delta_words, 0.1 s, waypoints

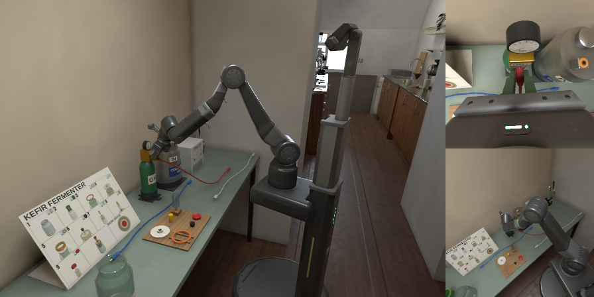R -336 562 1334, -45 84 31, 33 -17 93, 16. Base. Camera 1593, 0 36 93, 100 -1 0

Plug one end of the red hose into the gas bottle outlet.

R left 23 up 3 away 8 tipaway 1 tipleft 2 close 16 B500501500
